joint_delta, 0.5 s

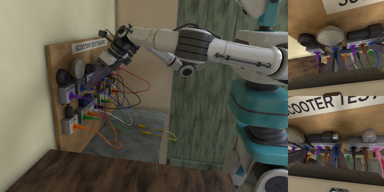R joints 66 0 -34 66 23 -79 41, 728 -23 1070, 67 22 -71, 0 -95 -30, 12. L joints 100 20 -96 67 69 -69 51, 719 137 1071, 61 6 -79, 0 -100 -7, 12. Torso joints 391. Base. Camera 372 908 1320, 15 -93 -33, -98 -17 3

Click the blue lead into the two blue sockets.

R523490506451509513482489 L495476508444510504463488 B500500500
